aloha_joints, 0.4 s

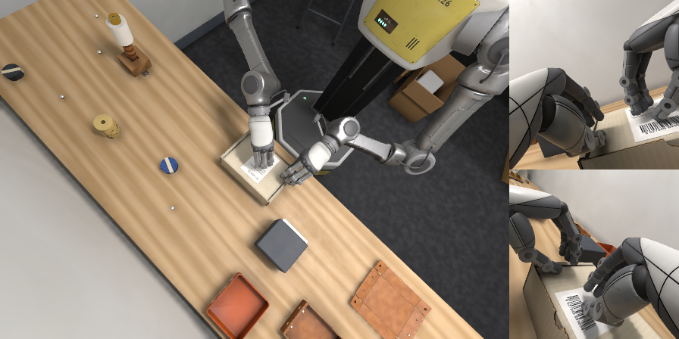R joints 54 48 -75 107 24 -24 58, 647 -16 88, 15 38 -91, 67 64 38, 12, tips 16 37 134, 25 64 136, 6 65 135, -11 66 132. L joints 20 23 -51 108 -42 -62 88, 634 63 89, 67 -18 -72, -74 -19 -64, 13, tips 16 -38 133, 25 -67 135, 6 -67 135, -11 -67 132. Torso joints 695. Base. Camera 923 58 825, -29 -10 -95, -69 71 14
[0.345, 0.395, -0.891, 1.882, -0.740, -1.085, 1.535, 0.13, 0.016, -0.038, 0.133, 0.025, -0.067, 0.135, 0.006, -0.067, 0.135, -0.011, -0.067, 0.132, 0.942, 0.842, -1.313, 1.872, 0.425, -0.420, 1.014, 0.12, 0.016, 0.037, 0.134, 0.025, 0.064, 0.136, 0.006, 0.065, 0.135, -0.011, 0.066, 0.132, 0.695, 0.000, 0.000, 0.000]

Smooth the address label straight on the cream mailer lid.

[0.342, 0.391, -0.890, 1.855, -0.748, -1.067, 1.551, 0.17, 0.016, -0.033, 0.135, 0.025, -0.067, 0.136, 0.006, -0.066, 0.135, -0.011, -0.067, 0.132, 0.998, 0.867, -1.367, 1.790, 0.527, -0.322, 0.965, 0.27, 0.013, 0.020, 0.136, 0.025, 0.064, 0.136, 0.006, 0.066, 0.135, -0.011, 0.066, 0.132, 0.694, 0.000, 0.000, 0.000]
